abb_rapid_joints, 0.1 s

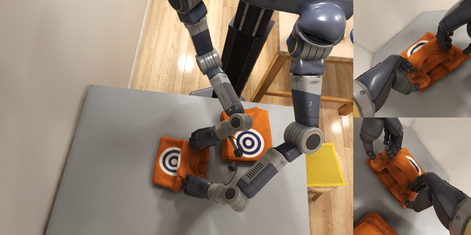R joints -76 28 29 66 -55 -98 94, 392 49 814, 3 -9 -100, 66 -74 9, 38, tips 14 21 125, 21 73 126, 4 74 125, -12 74 122, -28 76 109. L joints 30 52 -73 48 95 -66 -74, 537 98 818, -10 -13 -99, -20 97 -11, 40, tips 15 -19 124, 21 -74 125, 4 -75 125, -13 -75 122, -28 -77 109. Torso joints 639. Base. Camera 710 122 1890, -33 -20 -92, -49 87 -1
T_ROB_R: MoveAbsJ [-76.3,28.3,29.0,65.8,-55.3,-97.9,94.1], vmax, fine, tool0;
T_ROB_R: g_MoveTo 37.9;
T_ROB_R: Set_thumb [14.5,20.6,124.5];
T_ROB_R: Set_index [20.6,73.2,125.7];
T_ROB_R: Set_middle [4.0,73.8,125.2];
T_ROB_R: Set_ring [-12.5,74.0,121.7];
T_ROB_R: Set_little [-27.9,76.4,109.3];
T_ROB_L: MoveAbsJ [29.6,51.5,-72.5,48.4,95.3,-65.7,-74.0], vmax, fine, tool0;
T_ROB_L: g_MoveTo 40.3;
T_ROB_L: Set_thumb [15.0,-19.3,124.5];
T_ROB_L: Set_index [20.9,-74.4,125.2];
T_ROB_L: Set_middle [3.8,-74.7,125.2];
T_ROB_L: Set_ring [-12.6,-74.5,121.7];
T_ROB_L: Set_little [-27.8,-76.6,109.2];
Set_torso [638.9];
Set_base [0.0,0.0,0.0];

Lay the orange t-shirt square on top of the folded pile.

T_ROB_R: MoveAbsJ [-76.1,28.2,29.1,65.4,-55.2,-97.5,94.3], vmax, fine, tool0;
T_ROB_R: g_MoveTo 39.2;
T_ROB_R: Set_thumb [14.5,19.3,124.7];
T_ROB_R: Set_index [20.6,73.8,125.8];
T_ROB_R: Set_middle [4.0,74.4,125.7];
T_ROB_R: Set_ring [-12.5,74.4,121.7];
T_ROB_R: Set_little [-27.8,76.9,109.2];
T_ROB_L: MoveAbsJ [29.1,51.3,-72.4,47.7,95.3,-65.4,-74.5], vmax, fine, tool0;
T_ROB_L: g_MoveTo 40.0;
T_ROB_L: Set_thumb [14.9,-19.6,124.5];
T_ROB_L: Set_index [21.0,-74.8,125.4];
T_ROB_L: Set_ring [-12.4,-74.7,121.6];
T_ROB_L: Set_little [-27.9,-76.0,109.3];
